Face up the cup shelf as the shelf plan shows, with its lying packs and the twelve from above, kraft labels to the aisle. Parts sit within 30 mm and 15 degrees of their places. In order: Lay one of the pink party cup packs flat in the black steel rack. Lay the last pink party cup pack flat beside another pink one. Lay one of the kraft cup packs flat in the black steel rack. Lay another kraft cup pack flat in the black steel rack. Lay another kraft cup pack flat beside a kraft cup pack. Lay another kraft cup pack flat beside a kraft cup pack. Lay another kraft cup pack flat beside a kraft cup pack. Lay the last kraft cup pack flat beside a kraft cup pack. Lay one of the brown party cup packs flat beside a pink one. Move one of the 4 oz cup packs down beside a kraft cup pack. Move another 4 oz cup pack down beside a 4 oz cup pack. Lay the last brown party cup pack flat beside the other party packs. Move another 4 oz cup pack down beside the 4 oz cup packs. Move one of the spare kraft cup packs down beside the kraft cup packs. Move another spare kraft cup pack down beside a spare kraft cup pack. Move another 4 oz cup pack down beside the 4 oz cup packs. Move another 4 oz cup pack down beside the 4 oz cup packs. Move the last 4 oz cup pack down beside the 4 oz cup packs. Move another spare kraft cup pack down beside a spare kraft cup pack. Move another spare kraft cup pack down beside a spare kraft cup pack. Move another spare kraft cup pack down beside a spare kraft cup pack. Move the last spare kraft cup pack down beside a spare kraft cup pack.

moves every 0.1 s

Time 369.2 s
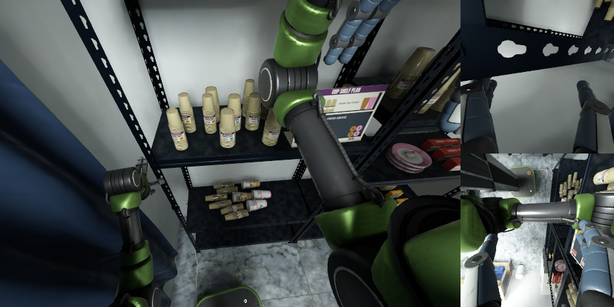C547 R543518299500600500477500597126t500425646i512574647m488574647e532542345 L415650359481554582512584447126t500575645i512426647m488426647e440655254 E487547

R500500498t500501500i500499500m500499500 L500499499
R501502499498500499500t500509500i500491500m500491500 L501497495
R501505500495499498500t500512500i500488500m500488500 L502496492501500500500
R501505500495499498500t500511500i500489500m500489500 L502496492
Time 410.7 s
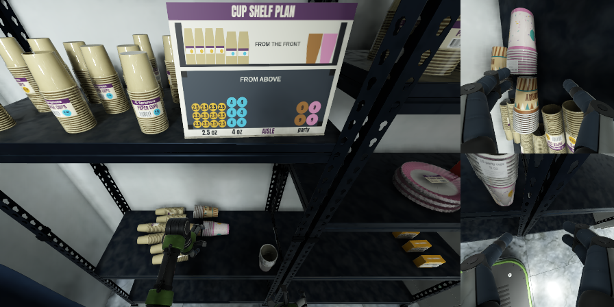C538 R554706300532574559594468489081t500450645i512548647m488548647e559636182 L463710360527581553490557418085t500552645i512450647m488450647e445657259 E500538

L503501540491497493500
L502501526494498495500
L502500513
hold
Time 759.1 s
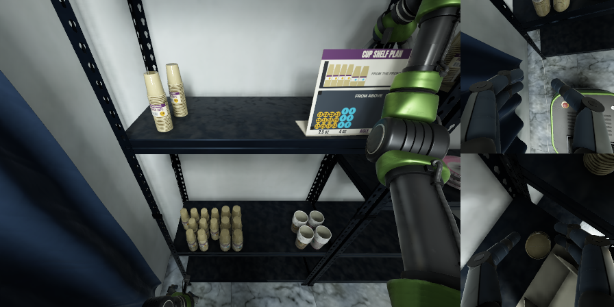C538 R621532402538586533565500424054t500464646i512535646m488535646e594555325 L453724301476585546594532489044t500531645i512470647m488470647e445653192 E500538

R490501491t500505500
R493501493i500498500m500498500
Rm500499500
Rt500504499i500497500m500497500
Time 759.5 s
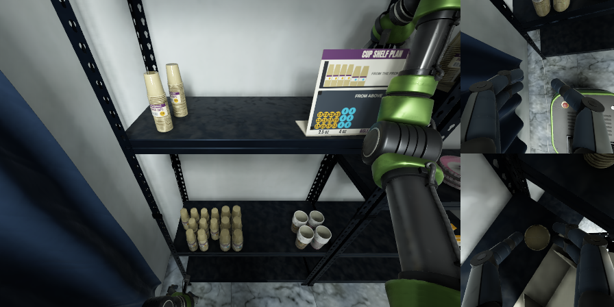C538 R619533400538586533565500424046t500469645i512532646m488531647e593557325 L453724301476585546594532489044t500531645i512470647m488470647e445653192 E500538

Rt500502500i500499500m500499500
Rt500505500i500496500m500495500
Rt500504500i500496500m500495500
Rt500505500i500496500
Rt500505500i500496500m500495500
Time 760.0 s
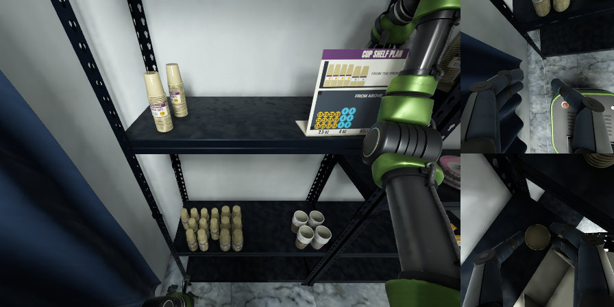C538 R619533400538587533565500424037t500473645i512527646m488527647e593557325 L453724301476585546594532489044t500531645i512470647m488470647e445653192 E500538

Rt500499500i500496500m500501500
Rt500499500i500496501
Ri500496501
Ri500495500m500499500
Ri500498500
Rt500505499i500497499m500496499
Rt500509498i500495498m500494499
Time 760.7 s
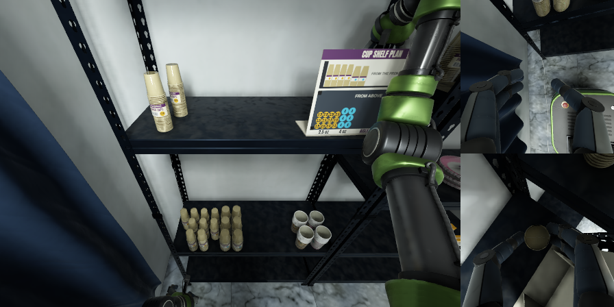C538 R619533400538587533565500424034t500473646i512523647m488527647e593557325 L453724301476585546594532489044t500531645i512470647m488470647e445653192 E500538

Rt500508498m500495499
Rt500508498i500494498m500494499
Rt500509497i500493498m500493498
Rt500510497i500492498m500492498
Rt500510497i500491498m500491498
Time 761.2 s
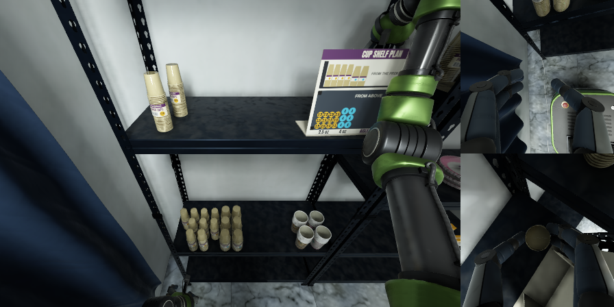C538 R619533400538587533565500424032t500475645i512522647m488526646e593557325 L453724301476585546594532489044t500531645i512470647m488470647e445653192 E500538

hold
hold
R497488498500499500500
R492479498502498500500
R479473498505493501500
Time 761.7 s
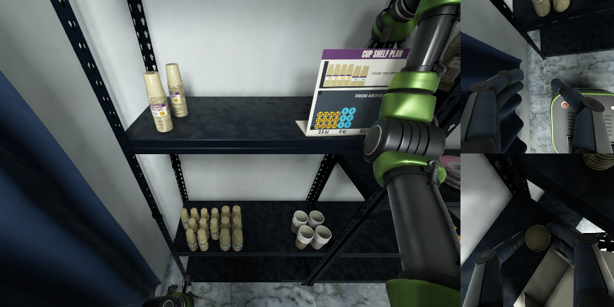C538 R617530403538587533565500424032t500475645i512522647m488526646e590554329 L451723305477585547594532489044t500531645i512470647m488470647e442652196 E500538

R464476498509488502500
R451480498511483503500
R443484496512481503500
R440486494511479503500t500511497i500490497m500490498
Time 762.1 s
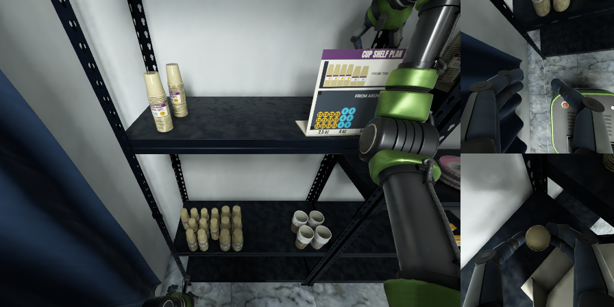C538 R605523400529583548577510437032t500475645i512522647m488526646e590556326 L453724301476585546594532489044t500531645i512470647m488470647e445653192 E500538

R438486492511479504500t500513496i500489496m500489497
R437484489511478504500t500514496i500488496m500488497
R437482486511479504500
R437480482510479504500
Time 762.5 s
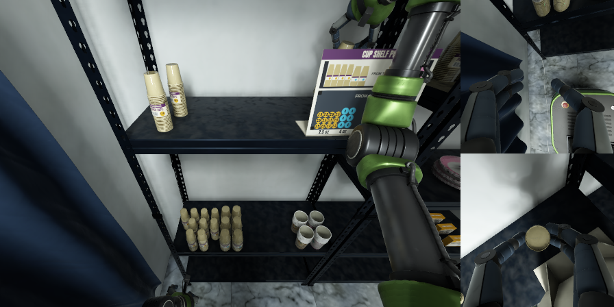C538 R582517401512576564589520459031t500475645i512521646m488526646e583560332 L451723305477585547594532489044t500531645i512470647m488470647e443652196 E500538

R438479477510479504500
R440478472509479504500
R444477467508480503500
R448476461506480503500
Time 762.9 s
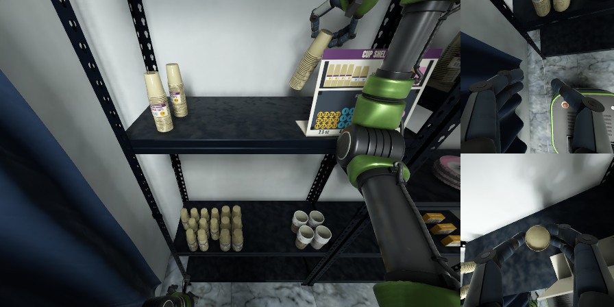C538 R563511389492569572595527484031t500475645i512521646m488526646e581561330 L454724301476585546594532489044t500531645i512470647m488470647e445653192 E500538

R452477455504481502500
R458485448502481502500
R465495443502482501500
R473510440501482501500
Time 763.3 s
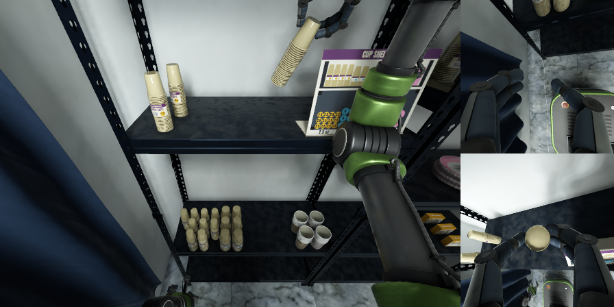C538 R548505373475565572595529507031t500475645i512521646m488526646e578560330 L454724301476585546594532489044t500531645i512470647m488470647e445653192 E500538

R481523440500483501500
R486533442500484501500
R488540444500485500500
R486544447500486500500
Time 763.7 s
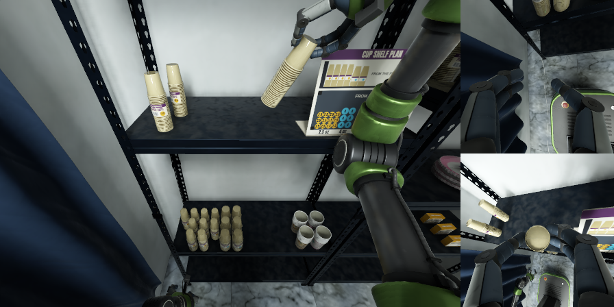C538 R542515354462564567592530525031t500475645i512521646m488526646e582569330 L454724301476585546594532489044t500531645i512470647m488470647e445653192 E500538

R483547450499486500500
R480550455500487499500
R479553460501487499500
R478558469502488498500
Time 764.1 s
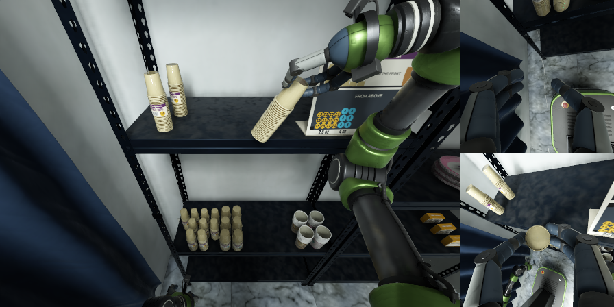C538 R535531338452563561588528539031t500475645i512521646m488526646e582584329 L453724301476585546594532489044t500531645i512470647m488470647e445653192 E500538

R477561478503488498500
R477564487505489498500
R476565495506490498500
R477565500508490498500
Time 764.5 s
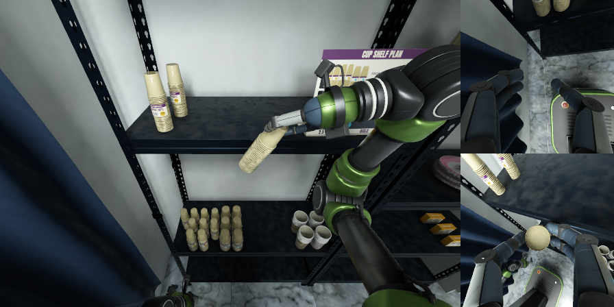C538 R528552333446561558582524551031t500475645i512521646m488526646e576607324 L454724301476585546594532489044t500531645i512470647m488470647e445653192 E500538

R477565504508491498500
R477565507509491499500
R477565509509491499500
R476565509510491499500
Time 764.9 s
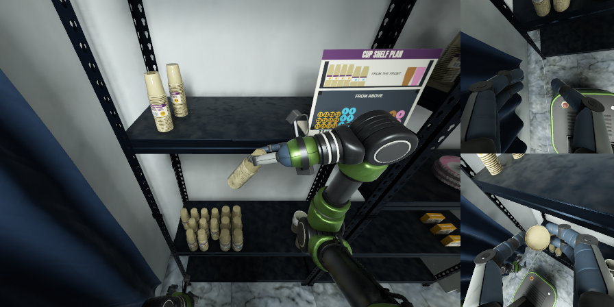C538 R520574335441556558577517562031t500475645i512521646m488526646e566632310 L454724301476585546594532489044t500531645i512470647m488470647e445653192 E500538

R476564509511492498500
R476564509511492498500
R477564510512491497500
R477565511512491497500
